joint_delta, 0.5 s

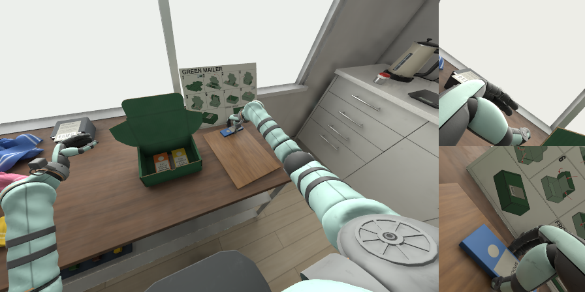R joints 52 37 -12 56 66 -70 8, 680 -347 781, 0 0 -100, 97 22 0, 39, tips 13 13 104, 18 65 105, 3 65 105. L joints 26 14 11 102 56 -46 69, 629 223 930, 55 -82 -14, -83 -56 0, 30, tips 13 -18 104, 17 -61 105, 3 -61 105. Torso joints 196. Base. Head -22 39. Camera 169 -32 1313, 59 -29 -75, -36 -93 7

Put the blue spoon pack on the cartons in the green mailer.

R503526508578526418574485t501516497i499489498m500493498 L500500500500500500500499t500500500i500500499m500499500 B500500500
